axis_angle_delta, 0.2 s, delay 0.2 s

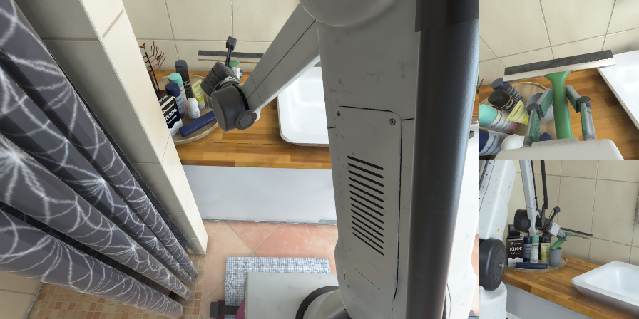R 768 256 186, 88 -5 -47, -6 -100 -1, 29. Camera 53 202 663, 58 2 -81, 3 -100 0

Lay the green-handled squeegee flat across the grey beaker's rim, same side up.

position: 0.2 0.7 -0.5; rotation: 0.11 0.88 -0.47 19.2; gripper: 1.6
